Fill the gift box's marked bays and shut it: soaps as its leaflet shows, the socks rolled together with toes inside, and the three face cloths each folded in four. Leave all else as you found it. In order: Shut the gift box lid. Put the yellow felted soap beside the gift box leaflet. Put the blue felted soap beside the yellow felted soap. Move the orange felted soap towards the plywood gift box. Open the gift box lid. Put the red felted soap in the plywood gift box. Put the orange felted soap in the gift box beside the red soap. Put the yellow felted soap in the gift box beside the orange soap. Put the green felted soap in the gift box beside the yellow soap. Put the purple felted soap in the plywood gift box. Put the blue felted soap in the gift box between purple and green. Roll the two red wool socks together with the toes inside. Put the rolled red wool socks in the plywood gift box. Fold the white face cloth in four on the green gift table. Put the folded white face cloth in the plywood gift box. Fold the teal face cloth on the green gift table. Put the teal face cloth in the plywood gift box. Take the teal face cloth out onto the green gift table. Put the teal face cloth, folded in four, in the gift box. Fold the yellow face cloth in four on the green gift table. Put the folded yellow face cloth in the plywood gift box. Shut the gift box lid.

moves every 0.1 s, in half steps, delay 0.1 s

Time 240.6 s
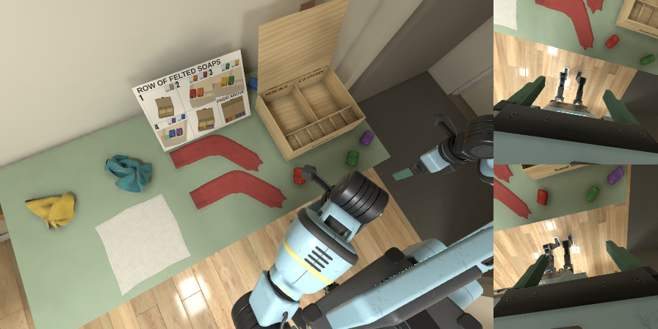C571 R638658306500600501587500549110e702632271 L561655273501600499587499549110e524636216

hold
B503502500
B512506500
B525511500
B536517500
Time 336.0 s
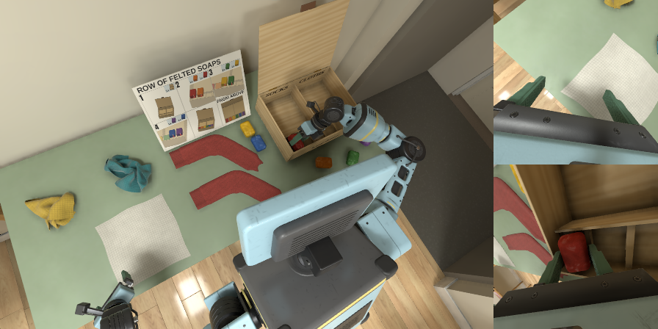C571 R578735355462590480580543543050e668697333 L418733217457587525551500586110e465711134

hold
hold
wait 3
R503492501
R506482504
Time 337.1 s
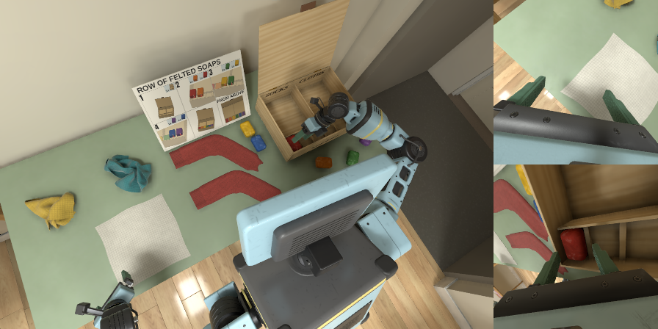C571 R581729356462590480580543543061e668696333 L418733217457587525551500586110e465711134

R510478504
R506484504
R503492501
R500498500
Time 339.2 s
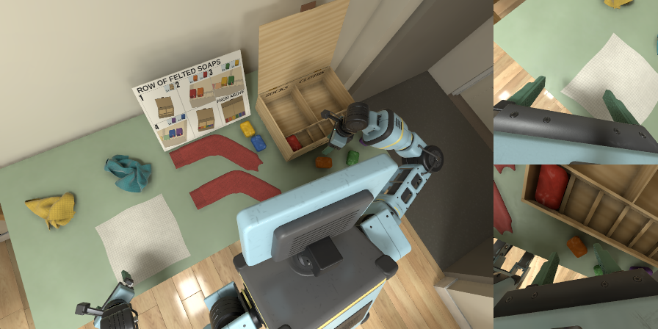C571 R607723347495600496538506592066e678692325 L418733217457587525551500586110e465710134

R532514478507468495500
R524528479505468496500
R518542481503470497500
R513546486502474499500
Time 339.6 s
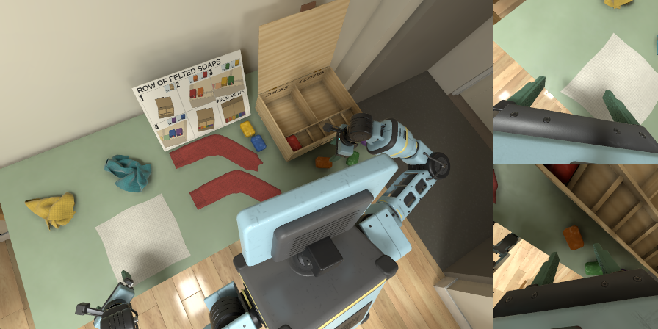C571 R613728342500600500515500599066e684693319 L418733217457587525551500586110e465710134

R509542490500482500500
R502524495
R499508498500498500500
hold
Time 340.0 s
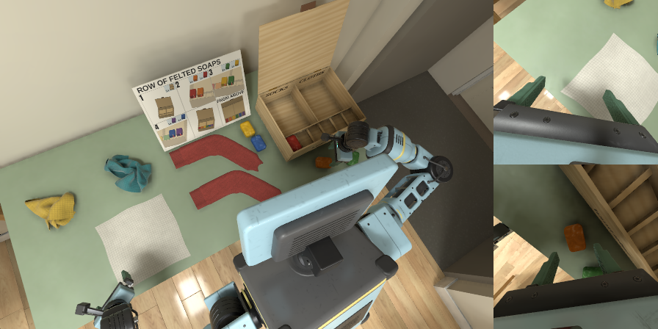C571 R615735341500600500503500600066e686694316 L418733217457587525551500586110e465710134

hold
R500520500
R500546500
R502566499
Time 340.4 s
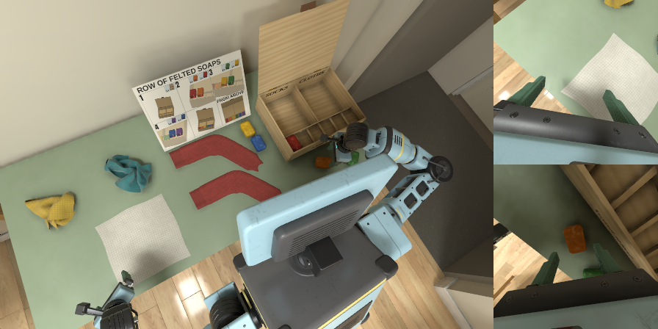C571 R615738341500600500503500600066e687694316 L418733217457587525551500586110e465710134

R502574499
R502562499
R500542500
R500522500
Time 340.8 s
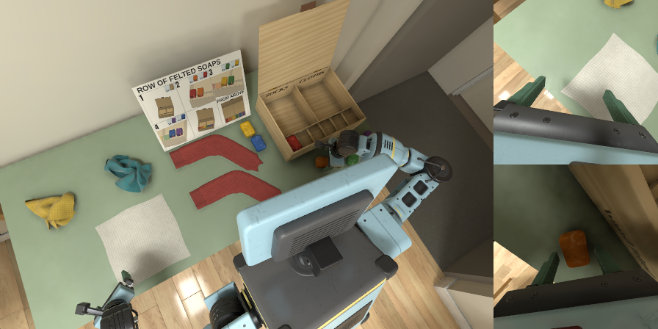C571 R615753341500600500503500600066e687696315 L418733217457587525551500586110e465710134

hold
hold
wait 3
R501498502
hold
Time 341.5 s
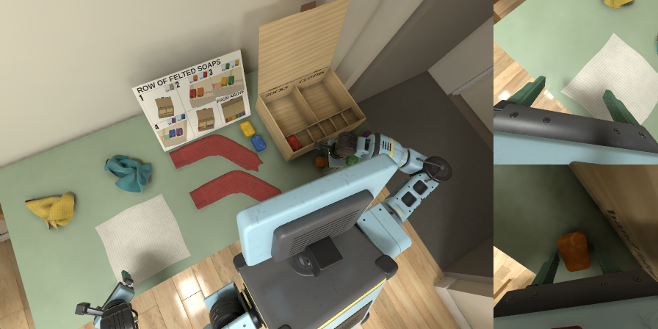C571 R615754341500600500503500600066e687697314 L418733217457587525551500586110e465710134

hold
hold
R500500500498500501497
hold
R500500500500500500497
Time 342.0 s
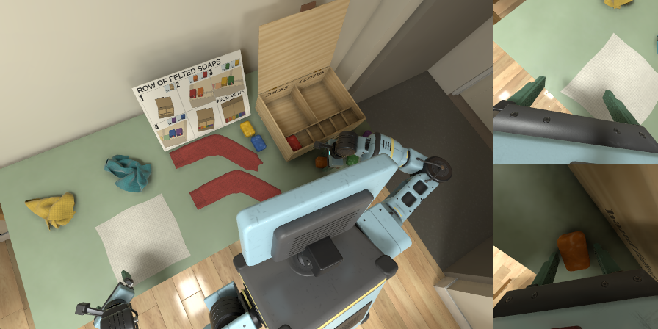C571 R615754341500600500503500600063e688697314 L418733217457587525551500586110e465710134

hold
R499500498500500500497
hold
R500500500500500500497
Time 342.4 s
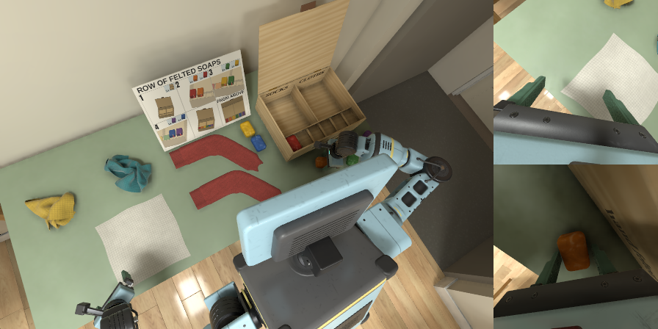C571 R615754341500600500503500600057e688697314 L418733217457587525551500586110e465710134

hold
R500500500500500500497
hold
R500500500500500500497
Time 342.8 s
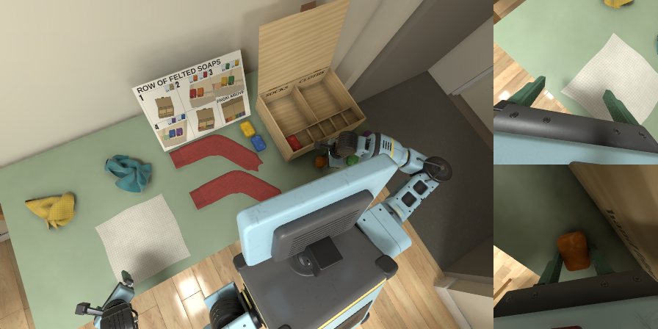C571 R615754341500600500503500600051e688697314 L418733217457587525551500586110e465710134

hold
R500502500500500500497
hold
R500502500500500500497
hold
R500502500500500500497
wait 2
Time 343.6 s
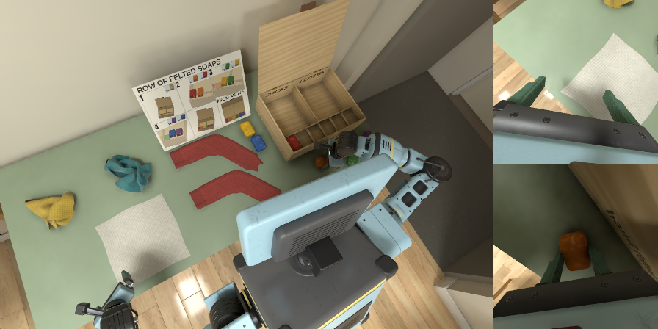C571 R615754341500600500503500600046e688697314 L418733217457587525551500586110e465710134

R500476500
R500448500
R498424501
R498410501500502500500
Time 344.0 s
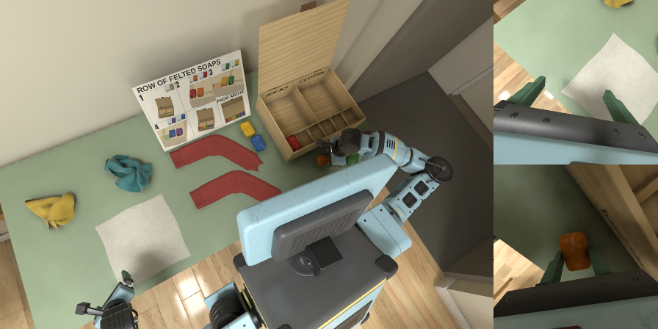C571 R615746341500600500503500600046e688696314 L418733217457587525551500586110e465710134

R497416503500510500500
R495432504500518500500
R489448509500526500500
R484460513499532498500e479486522 Le498500501
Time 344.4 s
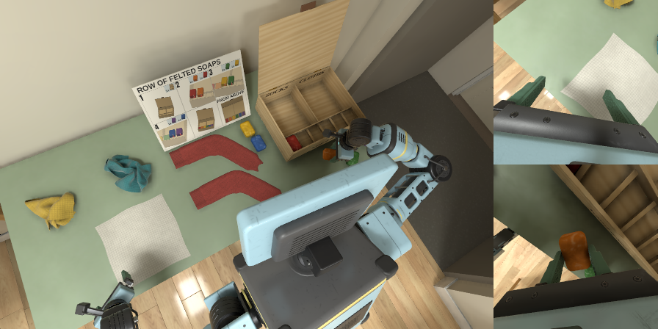C571 R614729341500600500513500599046e686694317 L418733217457587525551500586110e465710134

R479468517499534498500
R477472518500534500500
R477482518500532500500
R474488522500534500500
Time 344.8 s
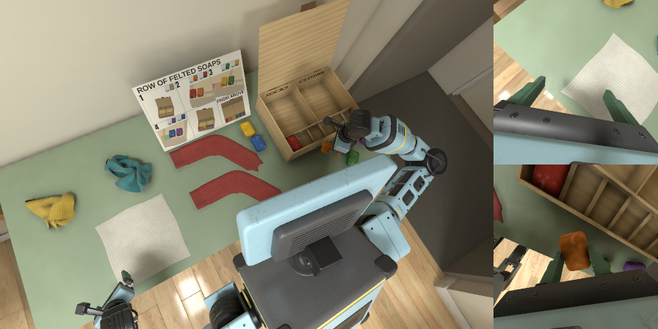C571 R610723345500600500538500592046e681691322 L418733217457587525551500586110e465710134

R471492525500534500500
R468492527500532500500
R464494528502532499500
R463496531502534499500
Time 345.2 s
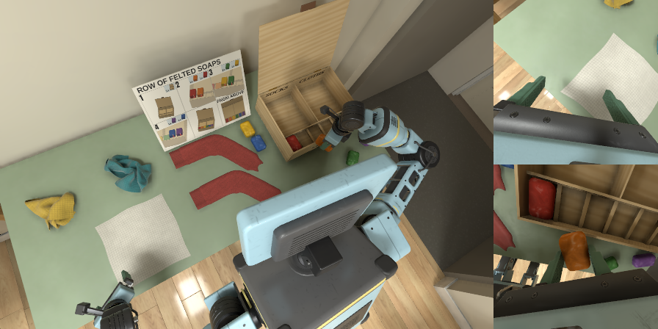C571 R604721350500600499558501582046e674690328 L418733217457587525551500586110e465710134

R463498531500534500500
R463500531500532500500
R464512528502532499500
R467524525502532499500
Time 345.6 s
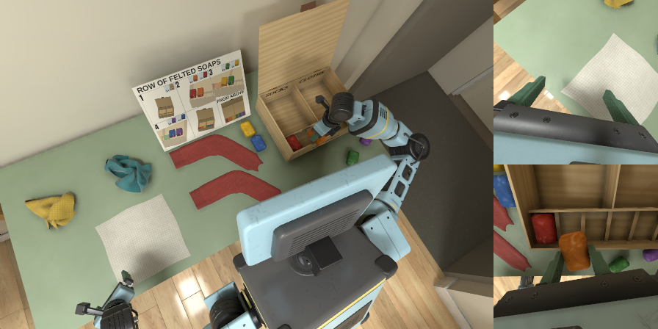C571 R596720357500600499577501564046e666690334 L418733217457587525551500586110e465710134

R475528519500526500500
R484526513500518500500
R492514508
hold
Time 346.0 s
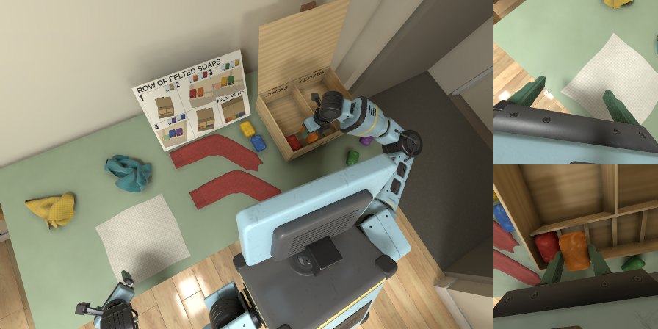C571 R590726362500600500588500547046e661691337 L418733217457587525551500586110e465710134

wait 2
R500500500
R500504500
R500512500
R500520500
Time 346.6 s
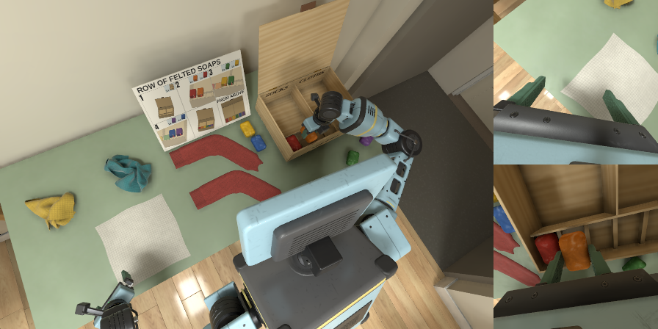C571 R590727362500600500588500547046e661691337 L418733217457587525551500586110e465710134

R499526498
R501530497e509506496
R502532499e509506496
R500526500e506508498
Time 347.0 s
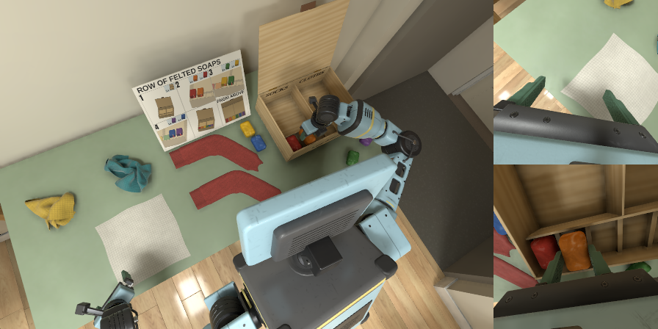C571 R590733362500600500588500547046e662693337 L418733217457587525551500586110e465711134

R500520500e502506499
R500512500e502502499
hold
hold
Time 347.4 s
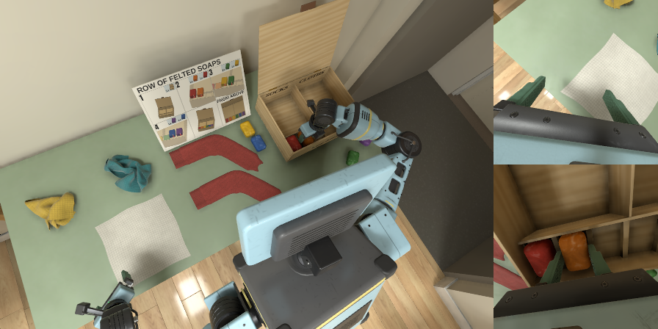C571 R590737362500600500588500547046e662694337 L418733217457587525551500586110e465711134

R500500500500500500508
hold
hold
hold
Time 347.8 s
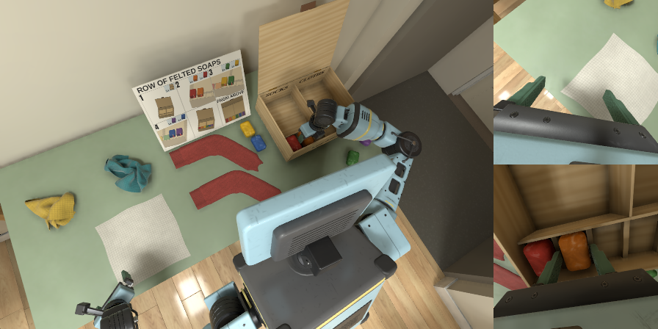C571 R590737362500600500588500547054e662694337 L418733217457587525551500586110e465711134

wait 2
R500486500
R500472500
R498460501
R498454501
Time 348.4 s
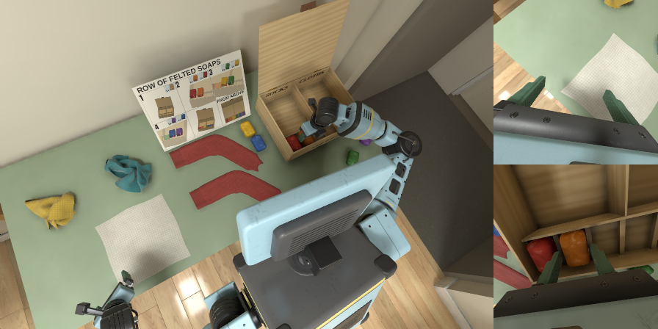C571 R590733362500600500588500547054e662693337 L418733217457587525551500586110e465711134

R500452500
R496454502
R477466503
R455482506
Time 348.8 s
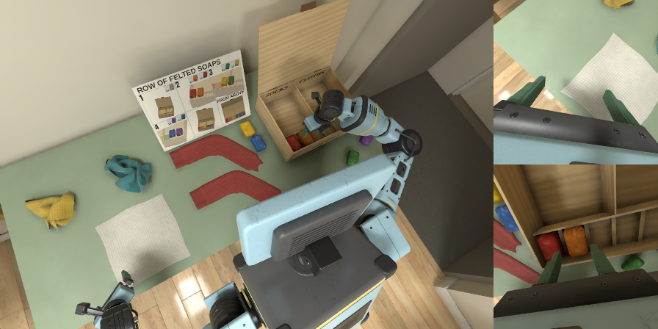C571 R590724362500600500588500547054e660690338 L418733217457587525551500586110e465711134

R435490510500498500500e441484525
R420492512500496500500
R415496514
R412502518
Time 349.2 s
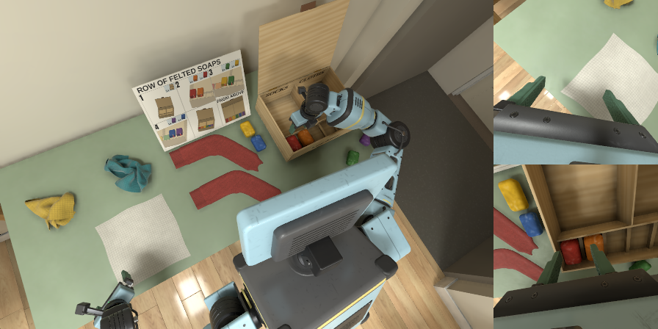C571 R577721364500600500587500548054e648687343 L418733217457587525551500586110e465710134

R413502519
R415502520
R415504520
R415506520
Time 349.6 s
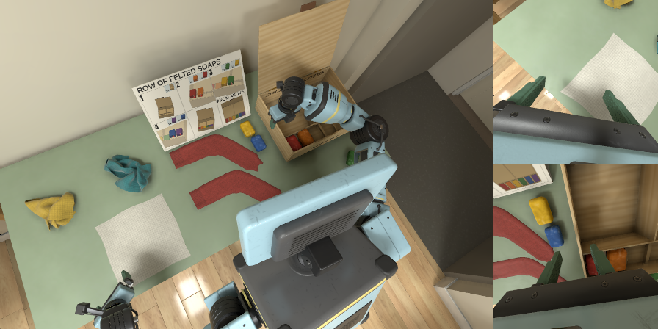C571 R557721368500600499587500549054e628686347 L418733217457587525551500586110e465710134

R416508522e415490494
R419512523
R431532521
R444554517
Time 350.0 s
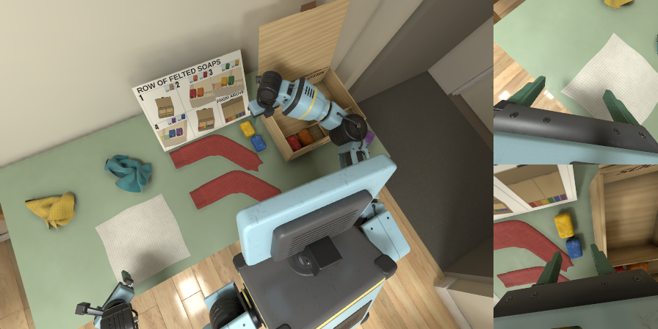C571 R537723374500600499587501549054e609685346 L418733217457587525551500586110e465711134

R464554513
R480538509503500501500
R491520504
hold
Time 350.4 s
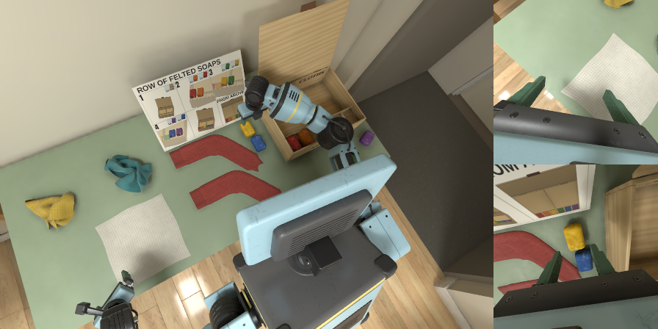C571 R530733377500600499587500549054e599690345 L418733217457587525551500586110e465711134

hold
hold
R500514500500500500512
R500532500
R500548500
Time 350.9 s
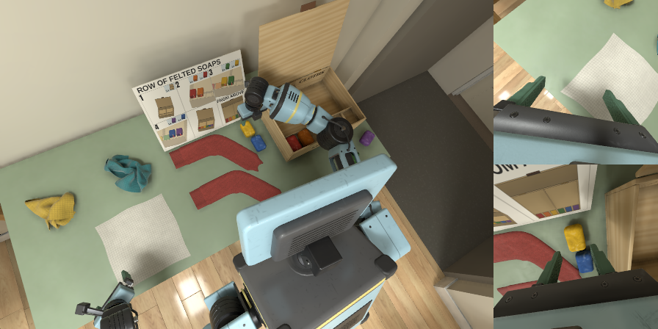C571 R529735376500600500587500549060e599691345 L418733217457587525551500586110e465711134

R500556500
R500560500e504524500
R502558499e504522500
R500546500e502520499
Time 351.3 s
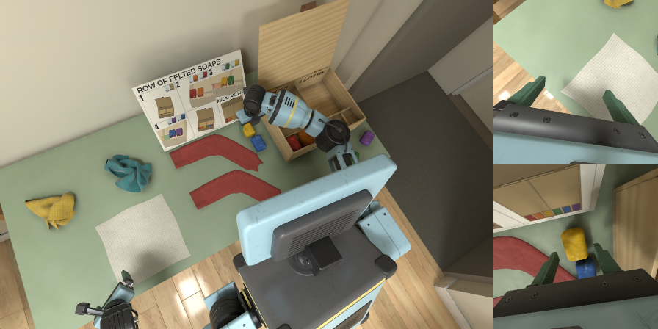C571 R529747377500600500587500549066e600697345 L418733217457587525551500586110e465711134

R500534500
R500516500
hold
hold
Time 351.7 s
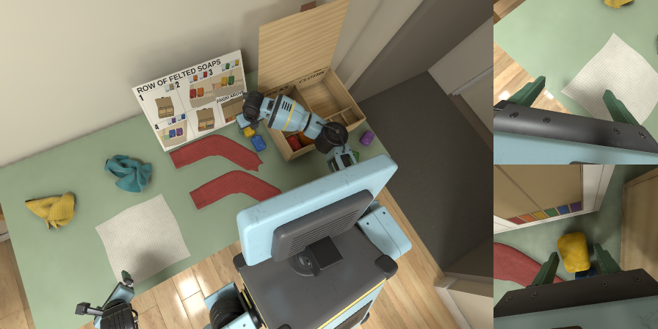C571 R529754377500600500587500549066e600700345 L418733217457587525551500586110e465710134

R500498500500500500497
hold
R500500500500500500497
hold
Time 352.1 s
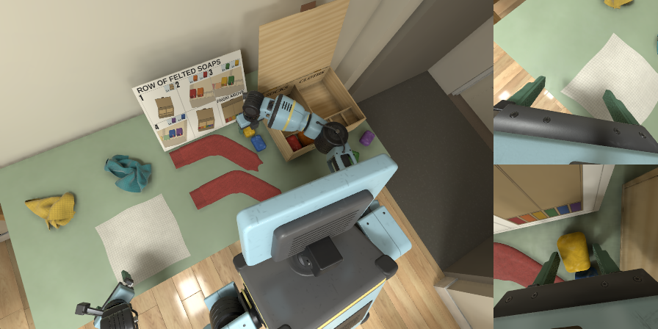C571 R529754377500600500587500549063e600700345 L418733217457587525551500586110e465710134

R500500500500500500497
hold
R500500500500500500497
hold
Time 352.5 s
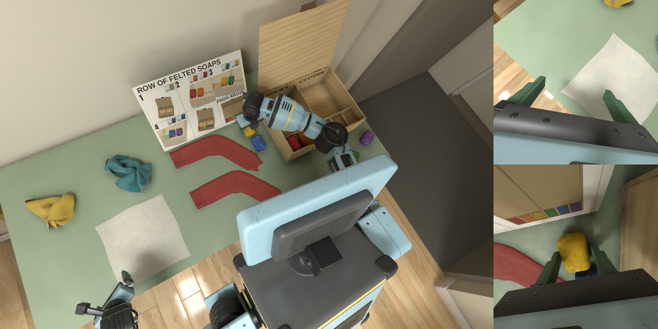C571 R529754377500600500587500549057e600700345 L418733217457587525551500586110e465710134

R500500500500500500497
hold
R500500500500500500497
hold
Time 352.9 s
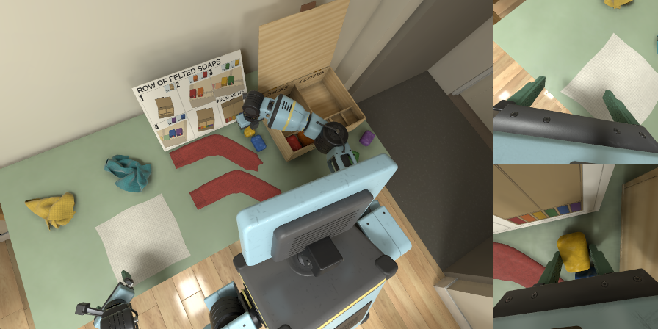C571 R529754377500600500587500549051e600700345 L418733217457587525551500586110e465710134

R500500500500500500497
hold
hold
R500500500500500500497
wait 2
R500476500
R498450501
